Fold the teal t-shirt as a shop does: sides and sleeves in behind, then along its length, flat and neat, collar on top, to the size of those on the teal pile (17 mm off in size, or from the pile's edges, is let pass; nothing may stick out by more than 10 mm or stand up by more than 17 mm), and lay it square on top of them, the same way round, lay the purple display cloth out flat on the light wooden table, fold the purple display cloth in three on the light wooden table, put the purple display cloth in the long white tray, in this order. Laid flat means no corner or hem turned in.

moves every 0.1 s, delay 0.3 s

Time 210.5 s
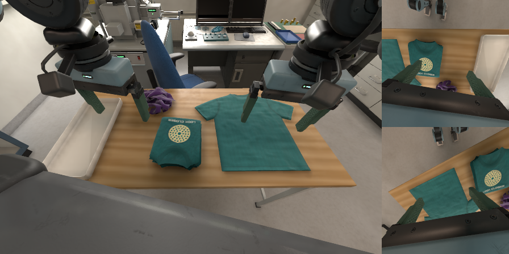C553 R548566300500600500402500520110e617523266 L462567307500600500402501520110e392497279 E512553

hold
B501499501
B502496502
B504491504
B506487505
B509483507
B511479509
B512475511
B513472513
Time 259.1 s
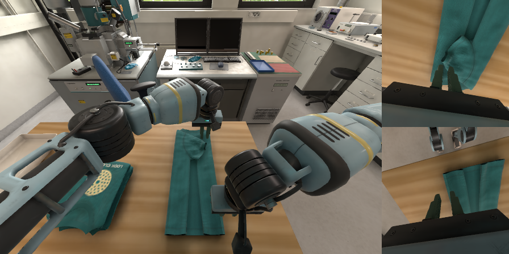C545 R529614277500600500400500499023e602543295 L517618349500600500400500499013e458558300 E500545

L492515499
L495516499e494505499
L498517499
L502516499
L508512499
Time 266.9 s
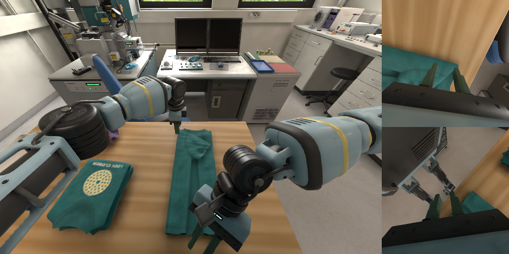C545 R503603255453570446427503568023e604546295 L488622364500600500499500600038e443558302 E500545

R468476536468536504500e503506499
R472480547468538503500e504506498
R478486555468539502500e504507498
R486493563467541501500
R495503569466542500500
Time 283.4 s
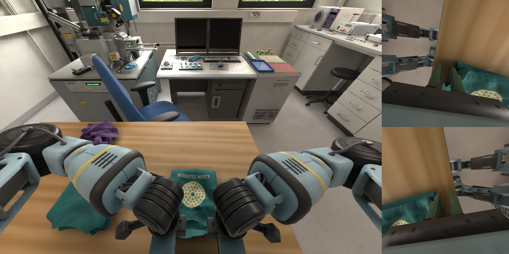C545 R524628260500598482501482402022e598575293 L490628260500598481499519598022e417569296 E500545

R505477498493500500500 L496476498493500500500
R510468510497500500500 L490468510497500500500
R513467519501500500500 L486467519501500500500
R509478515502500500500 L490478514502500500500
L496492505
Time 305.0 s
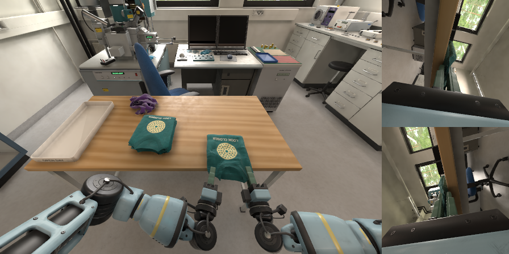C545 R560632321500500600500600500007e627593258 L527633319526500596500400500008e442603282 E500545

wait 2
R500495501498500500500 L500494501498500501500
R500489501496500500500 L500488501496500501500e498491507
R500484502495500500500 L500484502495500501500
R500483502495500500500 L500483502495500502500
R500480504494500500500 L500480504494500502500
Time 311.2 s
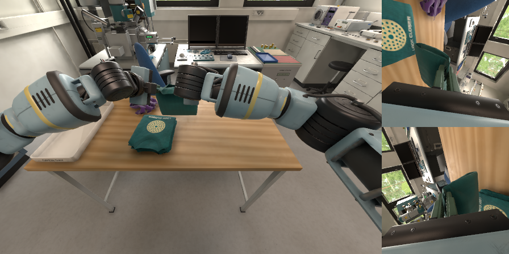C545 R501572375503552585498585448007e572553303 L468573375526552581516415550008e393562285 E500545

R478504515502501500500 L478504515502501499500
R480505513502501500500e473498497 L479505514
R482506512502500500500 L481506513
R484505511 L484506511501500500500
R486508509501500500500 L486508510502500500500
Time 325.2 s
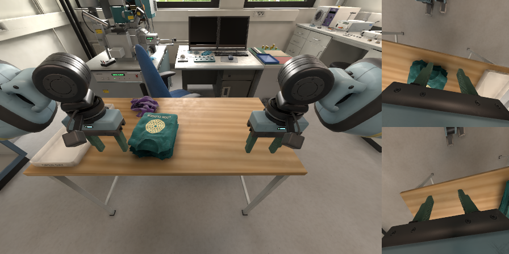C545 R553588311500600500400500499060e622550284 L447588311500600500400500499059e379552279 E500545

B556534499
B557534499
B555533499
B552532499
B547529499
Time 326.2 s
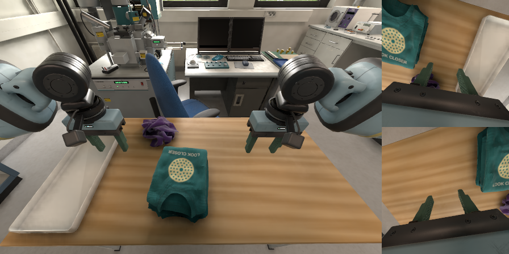C545 R554588311500600500400500499060e623549282 L447588311500600500400500499059e380552277 E500545

hold
hold
hold
hold
hold
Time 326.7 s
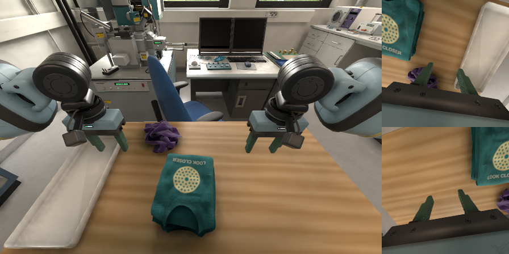C545 R553588311500600500400500499060e623549282 L447588311500600500400500499059e381552276 E500545

hold
R488501498500501500506
R474502497500502500514
R464503497500503500500
R461505497500503500508
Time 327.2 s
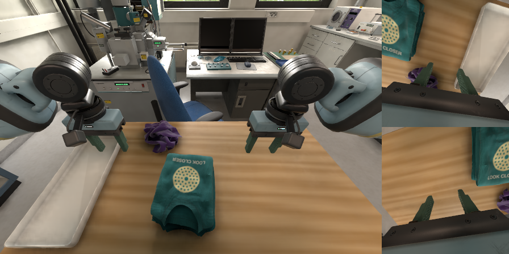C545 R553588311500600500400500500060e622549283 L447588311500600500400500499059e381552276 E500545

R459507496500503500500
R458509496500503501509
R458511496500503501500e465502518
R459514497500503500506e465502516
R462515497
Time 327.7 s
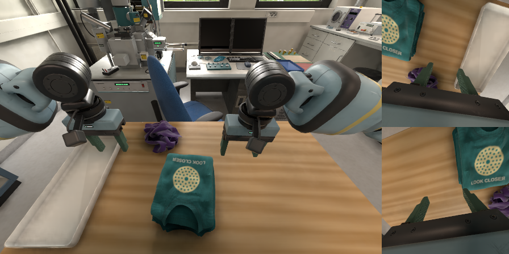C545 R533591309500600500400500505089e606551294 L447588311500600500400500499059e381552276 E500545

R466517497500501501505
R471518498
R476518498500501500500
R481517499
R485517499501500500503
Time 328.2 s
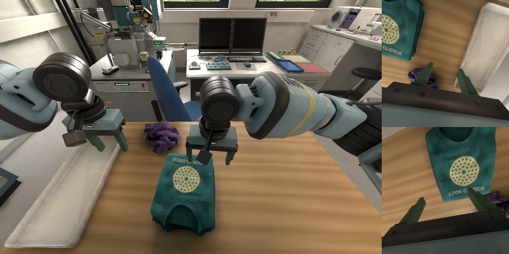C545 R513599307500600499400500509102e589554300 L447588311500600500400500499059e381552276 E500545

R490515500
R494513500
R496511499
R498510500
R499512500
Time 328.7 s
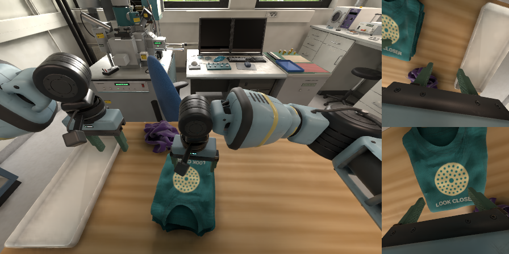C545 R505608306500600500400500509105e582559301 L447588311500600500400500499059e381552276 E500545

R500515500
R501517500
R501516500
R500510500
hold
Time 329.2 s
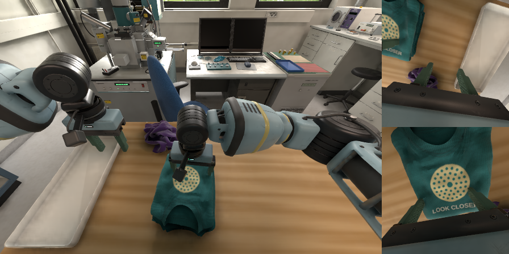C545 R504615306500600500400500509105e581563301 L447588311500600500400500499059e381552276 E500545

hold
hold
R500502500
R500504500
R500504500
hold
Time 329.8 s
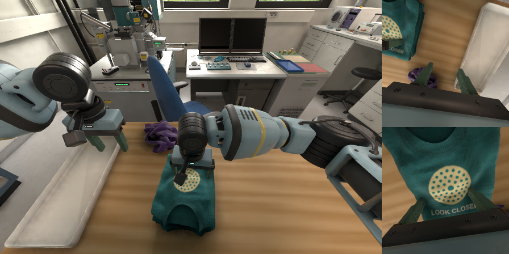C545 R504618306500600500400500509105e581565301 L447588311500600500400500499059e381552276 E500545

hold
hold
R500503500e501498500
R500504500
R501503500
hold
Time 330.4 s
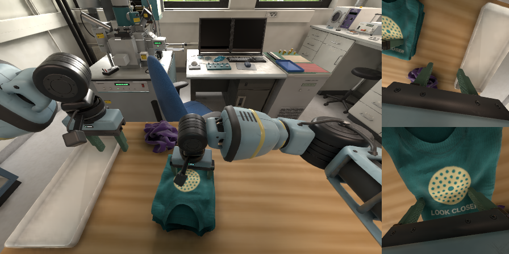C545 R504619306500600500400500509105e581565300 L447588311500600500400500499059e381552276 E500545

hold
hold
R500502500
R500504500
hold
hold
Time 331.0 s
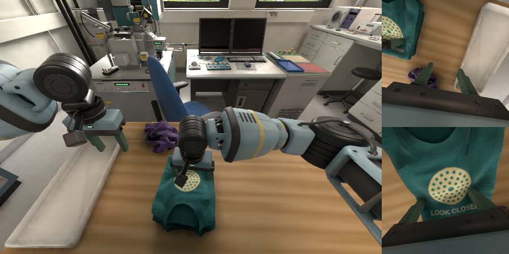C545 R504620306500600500400500509105e581565300 L447588311500600500400500499059e381552276 E500545

hold
R500489500
R500478501
R500476507
R501483513
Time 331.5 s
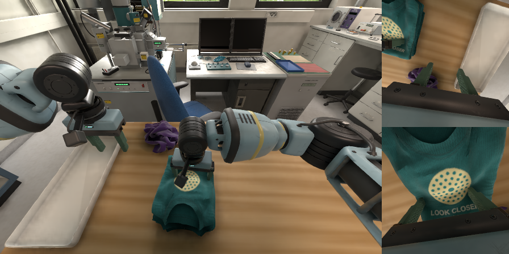C545 R504620306500600500400500509105e581565300 L447588311500600500400500499059e381552276 E500545

R502496517
R502511517
R501522510
R500526503
R500518500
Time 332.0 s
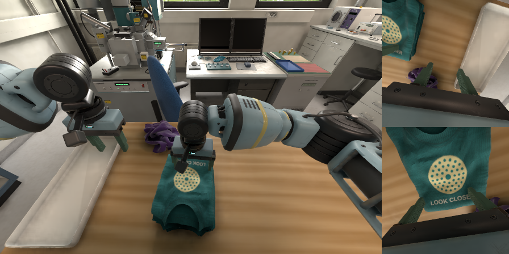C545 R504614313500600500400500509105e581562301 L447588311500600500400500499059e381552276 E500545

R500504500
R500488500e501490502
R500477501
R501476507
R502483512
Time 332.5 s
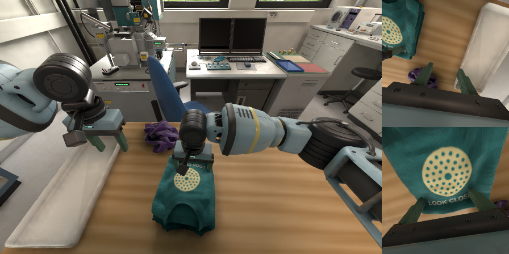C545 R504619313500600500400500509105e581564301 L447588311500600500400500499059e381552276 E500545

R502497516
R502511515
R501523510
R500528503
R500519500
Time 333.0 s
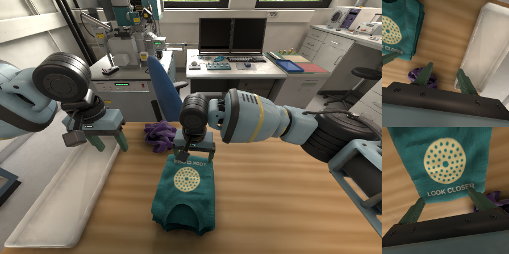C545 R505614319500600500400500509105e581561301 L447588311500600500400500499059e381552276 E500545

R500504500
R500486500
R499473502e500483503
R496468513
R495471521
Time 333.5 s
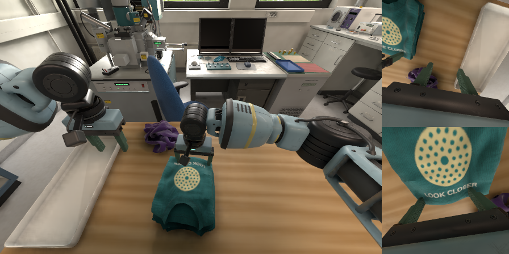C545 R505619320500600500400500509105e580564301 L447588311500600500400500499059e381552276 E500545

R496483516
R499494507
hold
hold
R500508504500502500500
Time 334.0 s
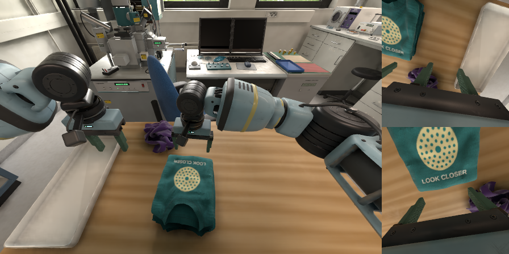C545 R504608327500600500400500509105e577557302 L447588311500600500400500499059e381552276 E500545

R500515508500503500500
R501521506
R501522502
R500519500
R500515499
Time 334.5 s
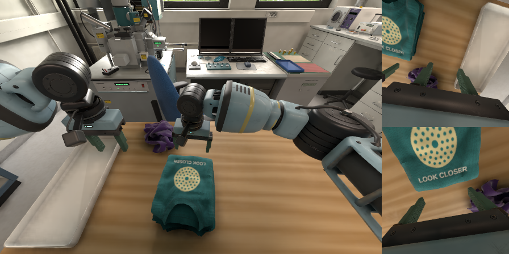C545 R504613329500600500401500512105e576560302 L447588311500600500400500499059e381552276 E500545

R500508497
R500503495
R499500493
R499500491
R499500492
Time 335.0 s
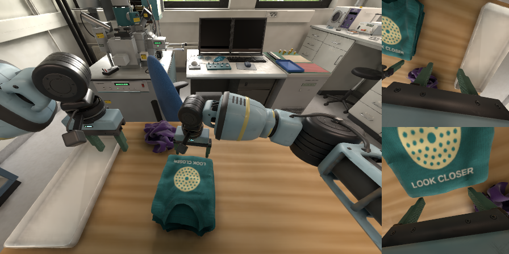C545 R504620328500600500401500512105e577564301 L447588311500600500400500499059e381552276 E500545

R499500494e501497500
R499497500
R500492506
R500482507
R500471506
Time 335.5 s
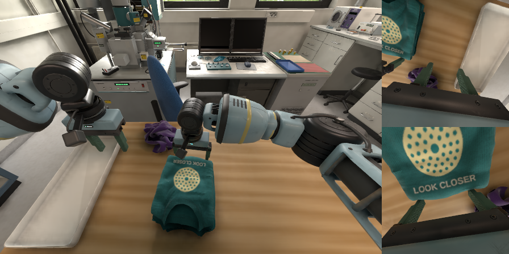C545 R503619325500600500401500512105e577563301 L447588311500600500400500499059e381552276 E500545

R504466503
R509468501
R507479500
hold
hold
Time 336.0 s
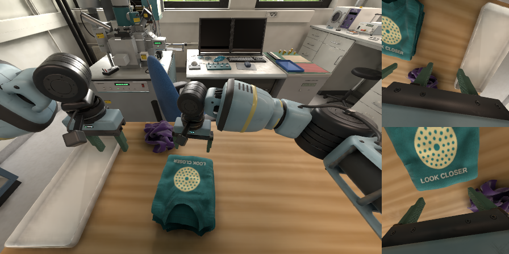C545 R505606327500600500401500512105e578556302 L447588311500600500400500499059e381552276 E500545

R500501500
hold
hold
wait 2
R501500500
hold
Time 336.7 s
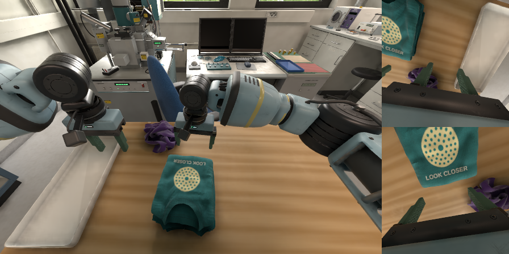C545 R506604327500600500401500512105e579556302 L447588311500600500400500499059e381552276 E500545

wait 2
R496514502
R492527504e492511500
R494531503e494512500
R498527502
R500522500
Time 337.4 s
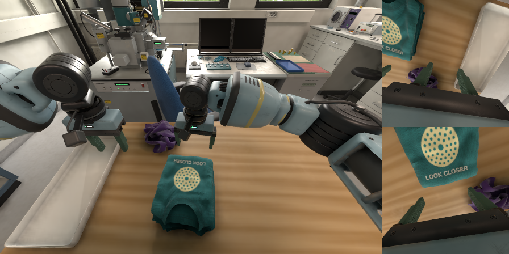C545 R505608328500600500401500512105e577558302 L447588311500600500400500499059e381552276 E500545

R500515499
R499508496
R499503494
R499500491
R500500489
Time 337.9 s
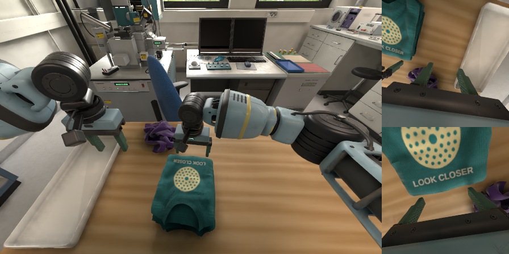C545 R504619328500600500401500512105e577563301 L447588311500600500400500499059e381552276 E500545

R499500490
R499500492
R499500495
hold
hold
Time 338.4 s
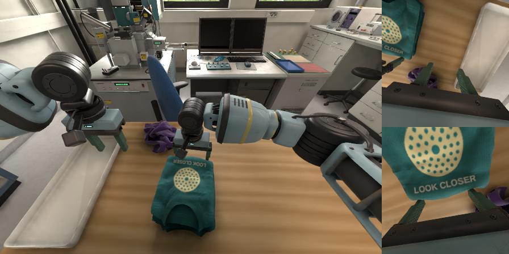C545 R503619323500600500401500512105e578563301 L447588311500600500400500499059e381552276 E500545

hold
R500500498
R500500496
R500500496
R499500497
R499500498
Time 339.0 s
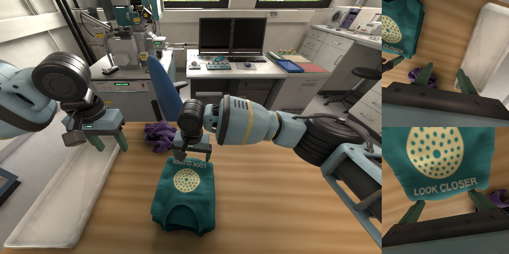C545 R503619322500600500401500512105e578564301 L447588311500600500400500499059e381552276 E500545

hold
hold
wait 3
R500499502
R501499505
R501497506
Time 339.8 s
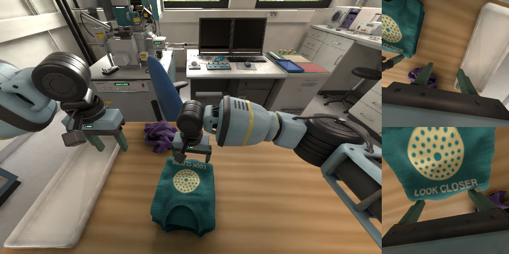C545 R503619321500600500401500512105e578564301 L447588311500600500400500499059e381552276 E500545

R501495507
R503492507
R505489507500500500496
R509486508
R512484508500499500496
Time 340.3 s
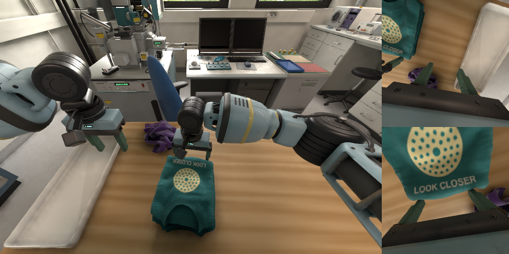C545 R504617324500600500401500512105e578563301 L447588311500600500400500499059e381552276 E500545

R517482507e514487499
R521480506500498500492
R528479506500497500500
R533479505500497500490
R537480505500497500500
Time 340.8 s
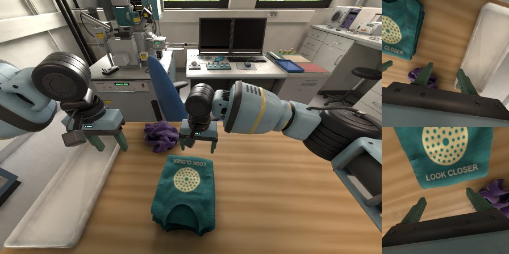C545 R511608328500600500401500510089e584557301 L447588311500600500400500499059e381552276 E500545

R541482505499496500490
R543484505499496500500e533490487
R543486505500496500490
R541489503500496499500
R537492503500497499500
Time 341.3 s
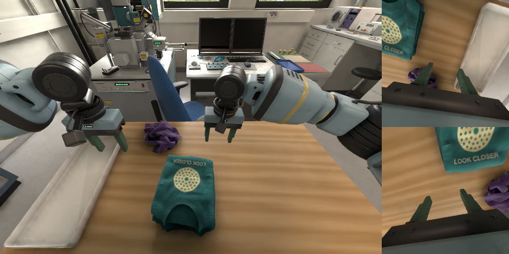C545 R532598331499600500400499503069e601552296 L447588311500600500400500499059e381552276 E500545

R522495502
R507499501500499500500
R500500500
hold
hold
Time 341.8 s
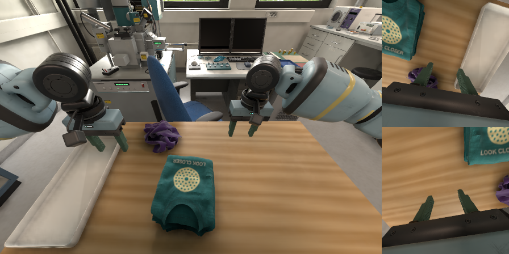C545 R546595332500600500400500499059e611551291 L447588311500600500400500499059e381552276 E500545

hold
R498501500500496500497 L503501502500504500497e502495502
R496501500500492500492 L507502505500509500493e505491505
R495501499500490500500 L509503506500512500500e506494506
R494501499500489500495 L509503507500512500495
R493502499500488500500 L509503507500513500500
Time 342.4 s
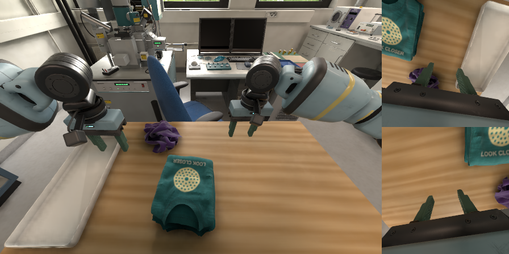C545 R545595332500600500400500493051e610551291 L449589312500600500400500506052e382550277 E500545

R493502499500488500495 L510504507500514500495
R493502498500487500500 L511504507500515500500
R493502498500486500495 L512504507500515500494
R493503498500486500500 L512504507500516500500
R492503498500486500494 L512505507500517500495
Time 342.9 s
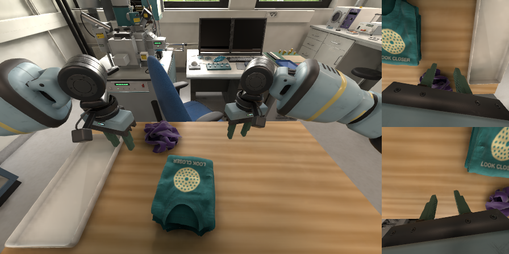C545 R542596332500600500404500471041e608552292 L454591316500600500405500531042e386551281 E500545

R492503498500485500500 L512505508500517500500
R492503498500485500495e495498503 L513505508500517500495
R491503498500485500500 L513506507500517500500
R491503498500485500496 L513506507500517500495
R491504498500485500500 L513506507500517500500e510499507
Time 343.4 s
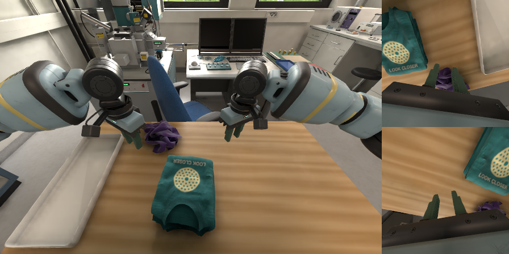C545 R538597331500600500416500446025e606552294 L461593320500600500419500558026e392553286 E500545

R491505498500485500495 L513506506500517500496
R492505498500485500500 L513506506500517500500
R492504498500485500497 L513507506500517500496
R491505498500486500500 L512508505500517500500
R491505498500486500496 L512508505500516500497
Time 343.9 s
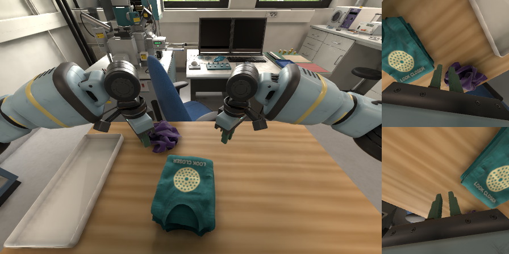C545 R533599329500600500434500425016e603553295 L468596323500600500441500581017e399553290 E500545

R492505498500487500500 L511507505500515500500
R492505498500488500500 L511507504500514500500
R492506498500489500500 L510508503501514499500
R493506498500489500500 L510508503501513499500
R494506498500490500500e495498502 L509508503500512500500
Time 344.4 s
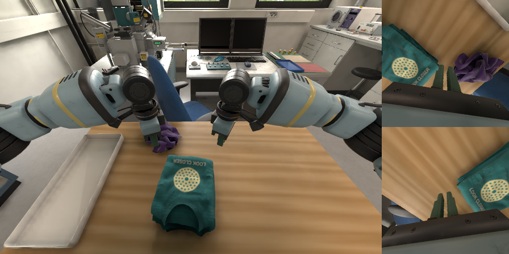C545 R529602328500600500455500411009e599554297 L474600326499600499467500595010e405555293 E500545

R494507499500491500503e495499502 L509508503500511500497
R494506499500491500503 L508508503500510500500
R494507498500492500491 L506508502500509500495
R495506499500493500500 L506507501500508500500
R496506499500494500500 L506507501500508500500
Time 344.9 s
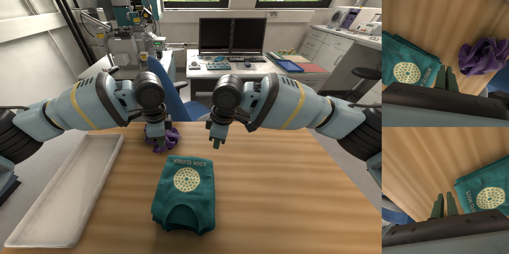C545 R525605327500600500473500404009e597555298 L479605327500600500489500599003e409557295 E500545

R497506499500495500500 L505507501500507500500
R497506499500495500500 L504507501500506500500
R497506499500496500500 L504507501500505500500
R497505499500497500500 L503506501500504500500
R498505500500497500500 L502506500500503500500
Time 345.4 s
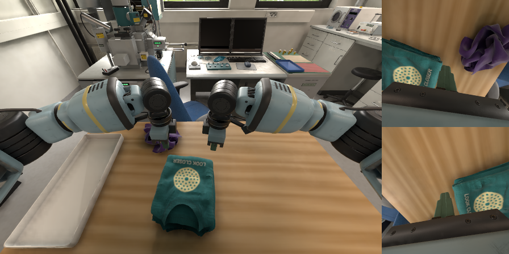C545 R523608327500600500484500401000e595557298 L481608328500600500503500600000e411559296 E500545

R498505500500497500500 L502506500500503500500
R498505500 L502506500
R499505500500499500500 L501505501500501500500
R500505500 L501505501500501500500
R500504499500499500500 L501505500
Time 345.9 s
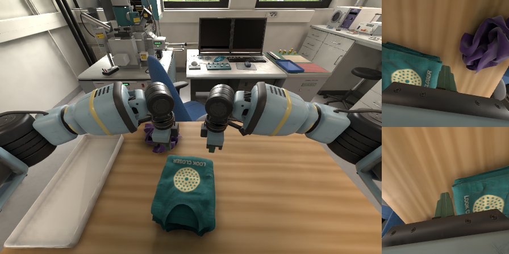C545 R522611326500600500489500401000e594558298 L483612328500600500509500600000e413561296 E500545

R500504500 L500504500e499498500
R500505500 L500505500
R500510500 L500510500
R500516500 L500516500500501500500
R500520500 L500519500
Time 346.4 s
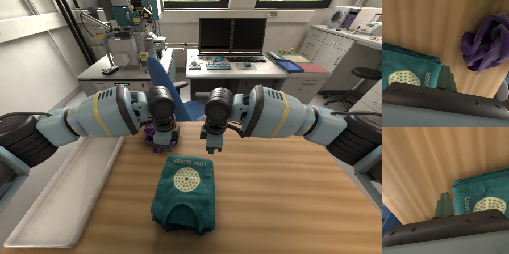C545 R522614326500600500490500401000e594560298 L483614328500600500510500600000e413561296 E500545

R500519500 L500519500
R500511500 L500512500
hold
R500500500 L500500500
hold
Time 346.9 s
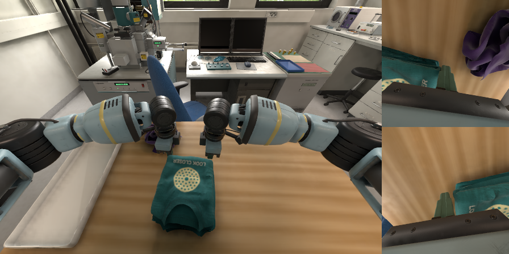C545 R522622326500600500490500401000e594564297 L483623328500600500511500599000e413565295 E500545

hold
hold
hold
L500500499
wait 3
R500500498 L500500499
R499501496 L500500498
